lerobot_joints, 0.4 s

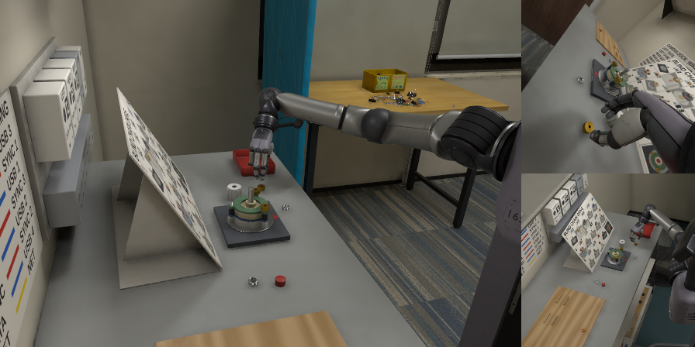R joints 140 111 62 59 -69 -96 -85, 281 -581 51, 10 8 -99, 74 66 13, 32, tips 13 16 105, 20 61 106, 5 61 106, -8 34 55. Torso joints 661. Base. Camera 872 263 546, -51 -74 -43, -83 56 4
{"j1.pos": 139.6, "j2.pos": 111.0, "j3.pos": 61.8, "j4.pos": 59.1, "j5.pos": -69.2, "j6.pos": -96.0, "j7.pos": -85.3, "grip.pos": 40, "thumb_x.pos": 12.8, "thumb_y.pos": 16.2, "thumb_z.pos": 104.6, "index_x.pos": 19.6, "index_y.pos": 60.9, "index_z.pos": 105.6, "middle_x.pos": 5.0, "middle_y.pos": 61.1, "middle_z.pos": 105.5, "ring_x.pos": -8.3, "ring_y.pos": 34.1, "ring_z.pos": 54.6, "t1.pos": 661.4, "forward.pos": 0.0, "left.pos": 0.0, "turn_left.pos": 0.0}

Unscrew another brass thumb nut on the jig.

{"j1.pos": 134.3, "j2.pos": 123.8, "j3.pos": 79.9, "j4.pos": 91.7, "j5.pos": -87.6, "j6.pos": -81.9, "j7.pos": -36.1, "grip.pos": 38, "thumb_x.pos": 12.7, "thumb_y.pos": 17.4, "thumb_z.pos": 104.4, "index_x.pos": 19.6, "index_y.pos": 61.7, "index_z.pos": 106.0, "middle_x.pos": 5.0, "middle_y.pos": 61.6, "middle_z.pos": 105.3, "ring_x.pos": -8.3, "ring_y.pos": 34.2, "ring_z.pos": 54.7, "t1.pos": 662.0, "forward.pos": 0.0, "left.pos": 0.0, "turn_left.pos": 0.0}
